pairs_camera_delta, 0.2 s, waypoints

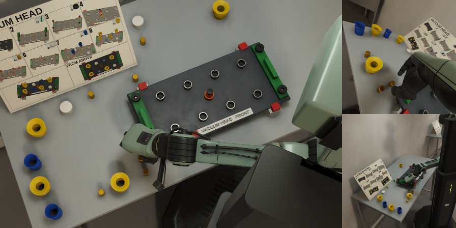R -89 115 1381, 0 32 95, -87 -47 16, 24, tips 20 26 148, 20 86 149, 8 52 89, -13 48 80. Base. Camera 2245, 1 -33 -94

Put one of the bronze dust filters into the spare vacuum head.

position x=+1 y=+3 z=+6 rotation rx=-0.4 ry=-0.8 rz=-1.0 grip=+1 thumb thumb_x=+0 thumb_y=+0 thumb_z=+0 index index_x=+0 index_y=-1 index_z=+0 middle middle_x=+0 middle_y=+0 middle_z=+0 ring ring_x=+0 ring_y=+0 ring_z=+0 | base forward=+0 left=+0 turn_left=+0.0
